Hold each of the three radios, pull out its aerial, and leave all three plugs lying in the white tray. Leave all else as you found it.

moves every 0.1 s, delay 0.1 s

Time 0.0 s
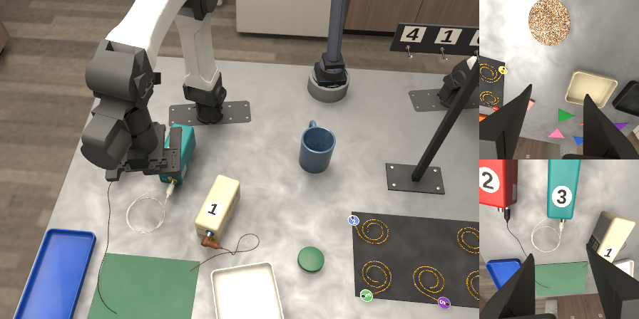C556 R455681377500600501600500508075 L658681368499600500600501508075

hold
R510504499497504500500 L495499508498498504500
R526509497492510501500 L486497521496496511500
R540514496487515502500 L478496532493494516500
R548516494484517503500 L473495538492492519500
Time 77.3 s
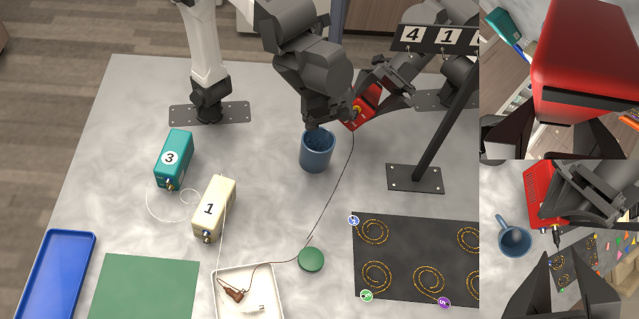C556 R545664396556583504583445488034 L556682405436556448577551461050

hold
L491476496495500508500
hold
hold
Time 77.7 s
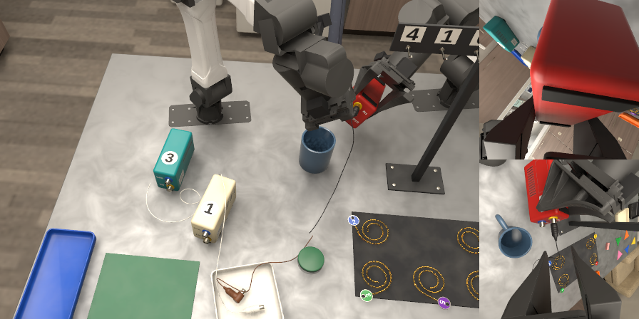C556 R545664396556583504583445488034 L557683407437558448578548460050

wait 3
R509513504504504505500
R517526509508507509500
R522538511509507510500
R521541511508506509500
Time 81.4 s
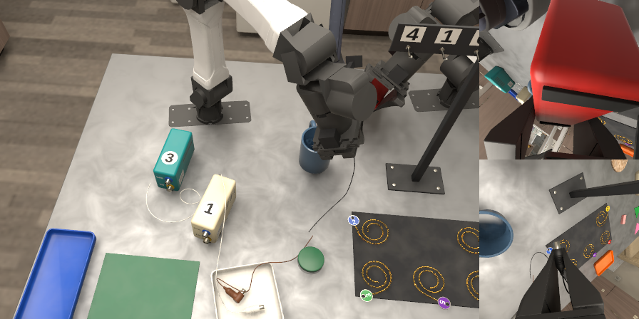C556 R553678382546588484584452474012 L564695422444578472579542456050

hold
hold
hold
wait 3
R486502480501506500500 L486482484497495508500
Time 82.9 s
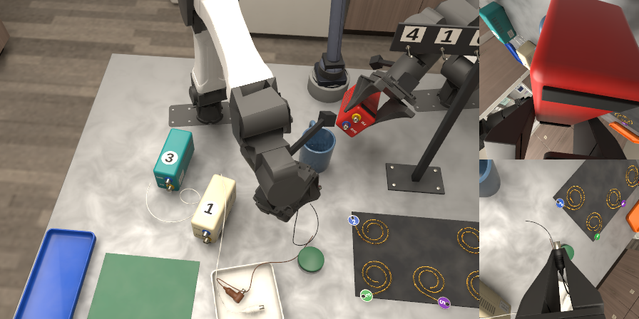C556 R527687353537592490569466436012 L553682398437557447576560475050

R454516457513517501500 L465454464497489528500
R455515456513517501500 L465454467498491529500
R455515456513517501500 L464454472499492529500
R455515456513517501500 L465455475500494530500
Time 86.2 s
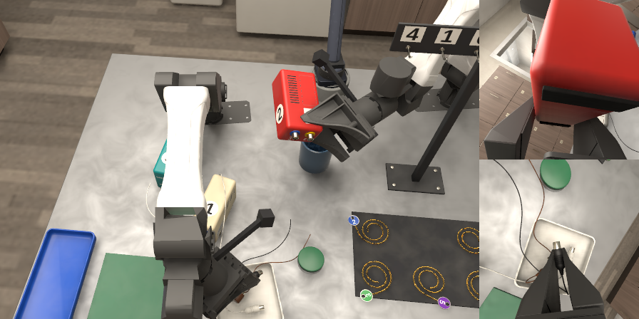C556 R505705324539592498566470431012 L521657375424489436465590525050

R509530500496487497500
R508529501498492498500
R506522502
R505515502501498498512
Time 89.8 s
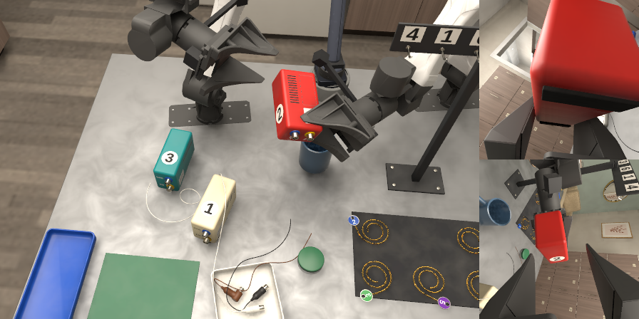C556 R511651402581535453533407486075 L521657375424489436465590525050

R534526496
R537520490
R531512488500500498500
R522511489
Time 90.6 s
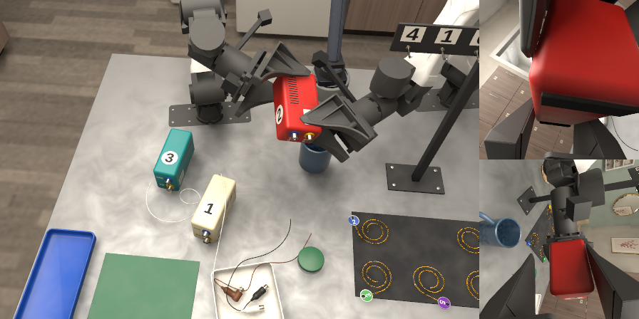C556 R525660399583537459533407482075 L521658375424490436466591525050

R502500497
hold
R501500497500502499460
R500503498502502500460
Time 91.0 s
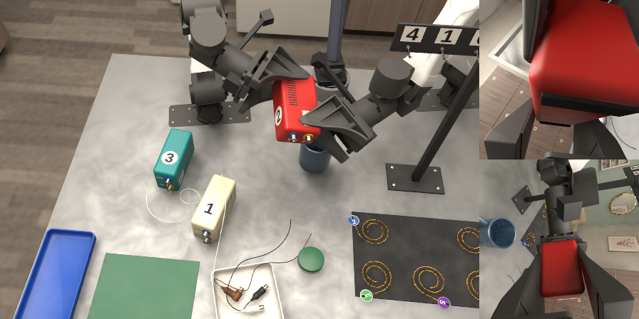C556 R526659398584536459532407484051 L521659375424491436467591526050

R500503499502501500490
R500503499502501500490
R500503499502501500490
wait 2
R501496498499500499500 L502479501497500508500
R502490498496500497500 L501492501499500504525
R502489498495499497500 L500494501499500503500
L501494500
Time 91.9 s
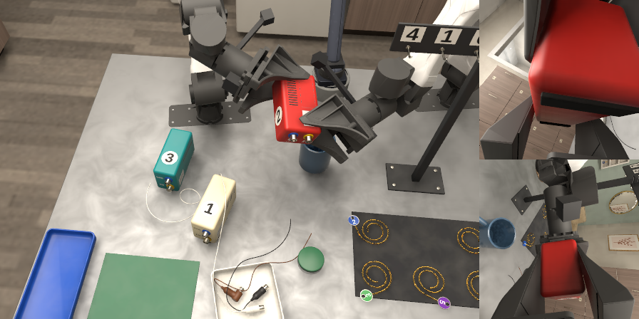C556 R526659398583536458532407484050 L521659375424491436468591526074

R502488498
L503496502
L514500511
R500490497494499499500 L527504522
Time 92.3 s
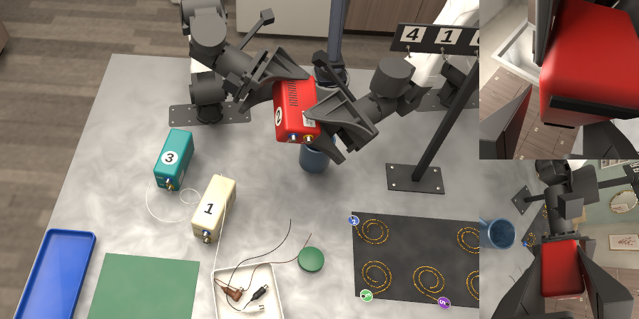C556 R526659398583536458532407484050 L521658375424488436466591524075

R490498491494502505500 L538505532
R478507485494505512500 L540500534
R468510480494507517500 L529497525500500502500
R464510479492507520500
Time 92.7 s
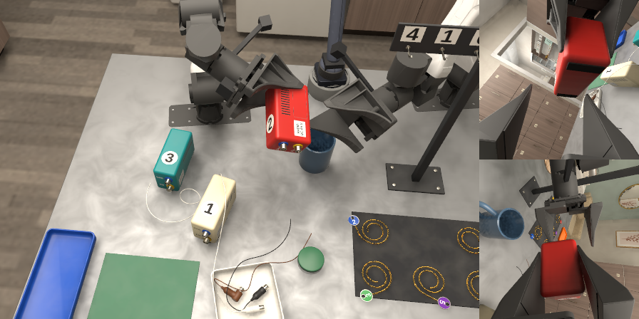C556 R519665395575547454543412479050 L534660386424490436467591525075

R461509480492507521500 L507497505
R458509482492506521500
R453507484493506522500
R449505487494506522500
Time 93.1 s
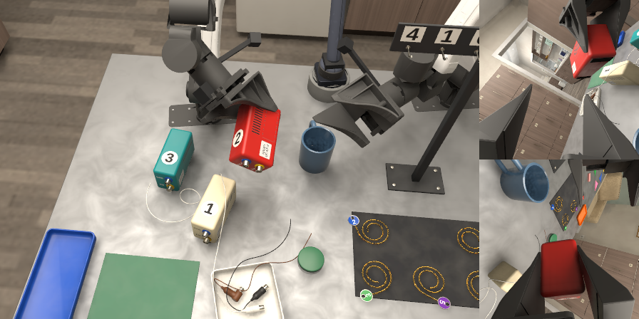C556 R505673390556564448562426476050 L535660387424490436467591525075

R444504490494505522500
R440504493495505523500
R437503498495505523500
R435501504496505524500
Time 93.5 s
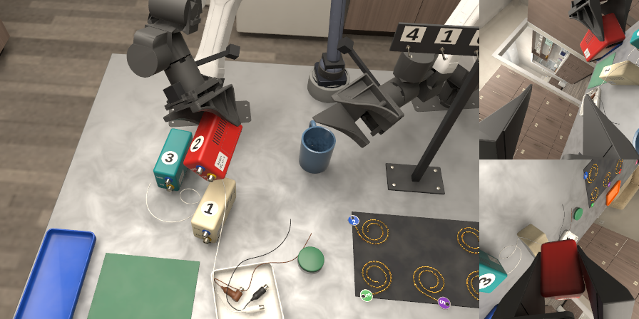C556 R485678390533576445578445470050 L535660387424490436467591525075

R434500509497505524500
R433501513498504524500
R434505518499503523500
R435509523500502523500
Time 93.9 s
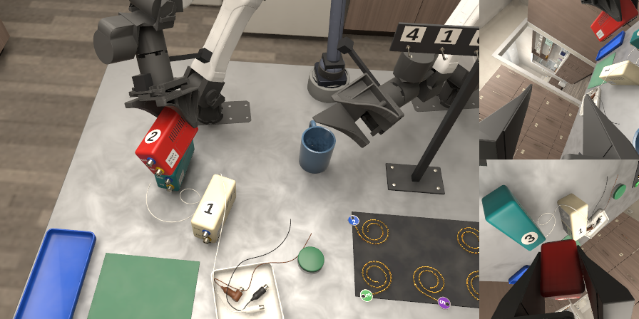C556 R466681394512583445587464465050 L535660387424490436467591525075

R440516529502501522500
R447525534503499520500
R457537536504497517500
R467544535503495514500
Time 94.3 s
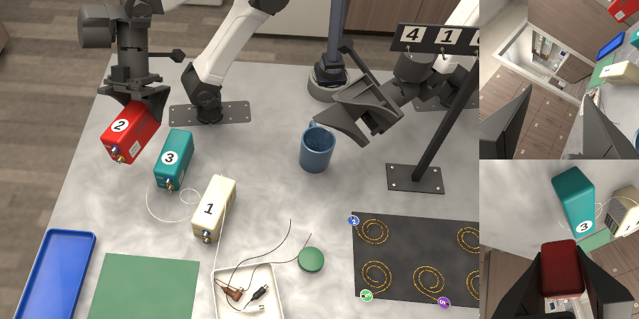C556 R446690407490586450592489463050 L535660387424490436467591525075

R476547527502494511500
R484545518501495507500
R489537507499497505500
R492529500
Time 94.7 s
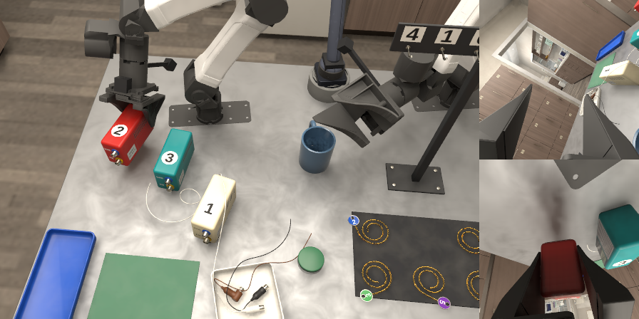C556 R441705416487587453595497468050 L535660387424490436467591525075

R494522497
R495518497
R495510496
R495506497498499503525
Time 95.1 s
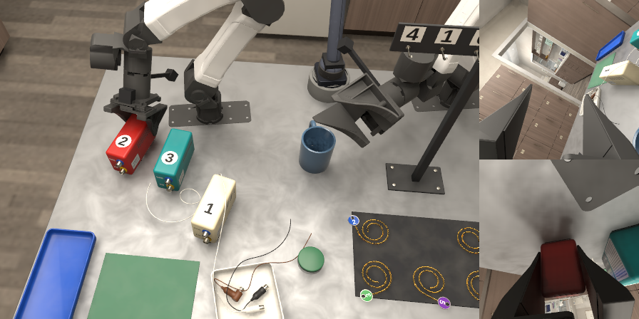C556 R441712416486587453595497468050 L535660387424490436467591525075

hold
hold
R496503497
R497500499
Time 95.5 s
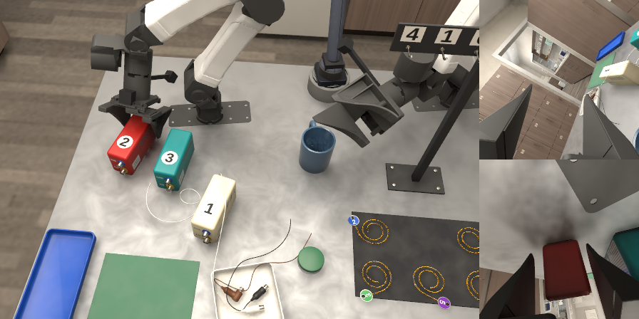C556 R440713416485587452595499468075 L535660387424490436467591525075

R502488506
R505474514
R505461519
R504455518500501502500
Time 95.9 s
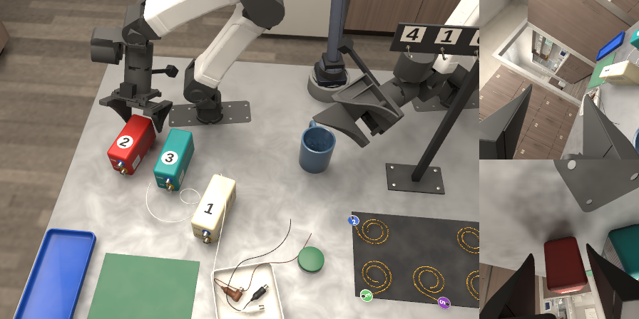C556 R441707420486586452595498468075 L535660387424490436467591525075

R506453512501502502500
R507451505501503502500
R506449499502503503500
R505452497504505504500
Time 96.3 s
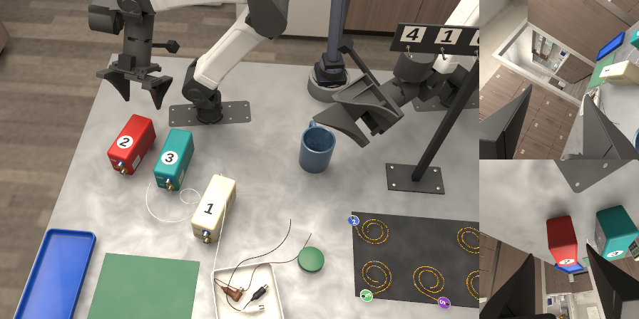C556 R443693422483587453594500467075 L535660387424490436467591525075

R504466497
R503481498
hold
hold
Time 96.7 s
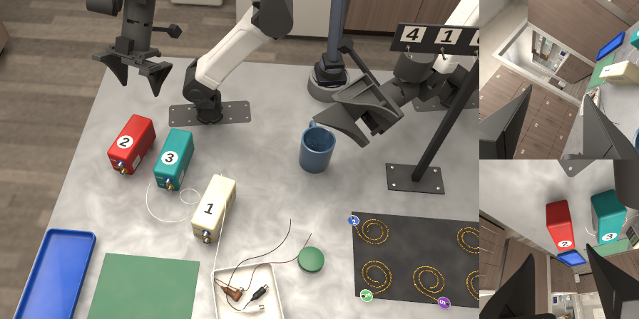C556 R444683422479588456593503463075 L535660387424490436467591525075

hold
hold
hold
hold
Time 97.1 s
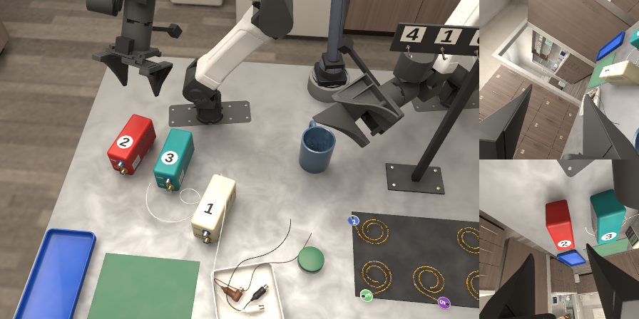C556 R444683421479587456593503463075 L535660387424490436467591525075

hold
hold
hold
hold
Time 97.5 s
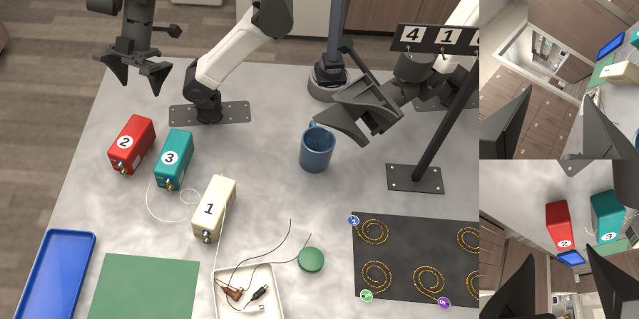C556 R444683421479587456593503463075 L535660387424490436467591525075

done
